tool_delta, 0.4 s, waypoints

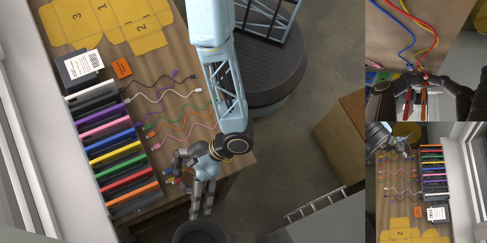R -6 1273 265, -57 78 -28, 43 -1 -90, 8, tips 0 -17 158, 30 126 156, 0 14 161, -30 126 156. Camera 2052, 0 94 34, 100 0 0

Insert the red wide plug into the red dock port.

R485499517504501500492t500519488i500500500m500471479r500500500
